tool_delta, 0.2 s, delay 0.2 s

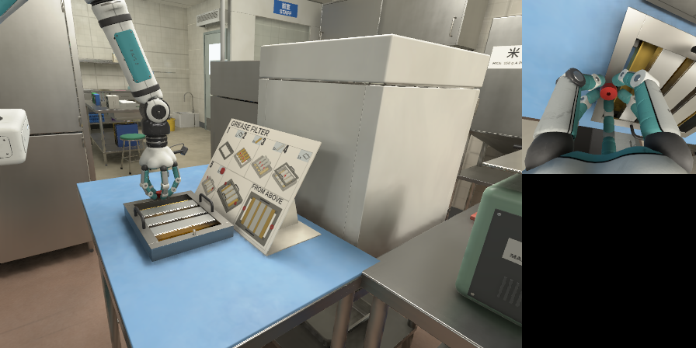R -297 355 842, 0 100 0, -1 0 -100, 30, tips 0 -23 146, 22 -8 146, 14 18 147, -13 18 147, -21 -8 147. Base. Camera 408, 1 32 95, 100 -4 0

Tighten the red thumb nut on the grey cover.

R499500500500500403506t500498500i502499500m502503500r498503500l497499500 B500500500
